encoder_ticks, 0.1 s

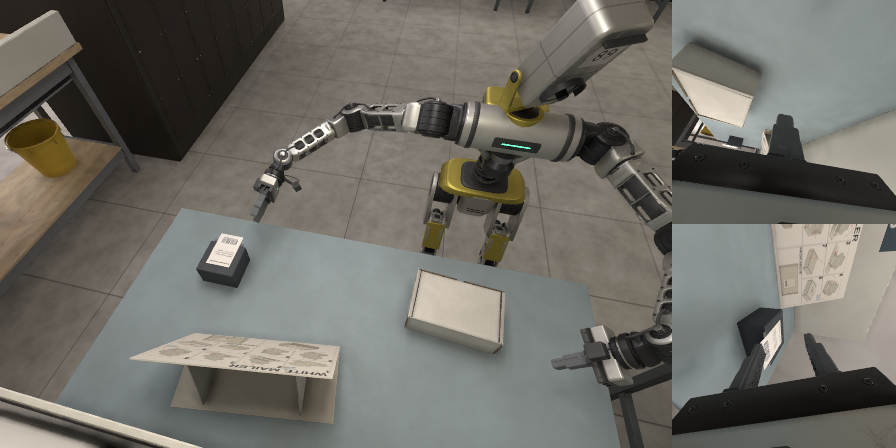R joints 132 124 -130 76 -44 32 2, 348 -697 144, 94 -13 -33, 35 20 92, 55. L joints 80 34 -79 59 -68 71 -61, 596 153 164, 10 -59 -80, 98 18 -1, 0. Torso joints 419. Base. Camera 956 -266 1008, -59 -17 -79, -26 97 -1
3545,3458,572,2910,1550,2411,2068,55,2960,2439,1149,2721,1275,2857,1354,0,419,0,0,2048

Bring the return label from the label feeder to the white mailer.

3591,3446,537,2854,1564,2331,2140,55,2966,2427,1143,2703,1265,2857,1360,0,419,0,0,2048
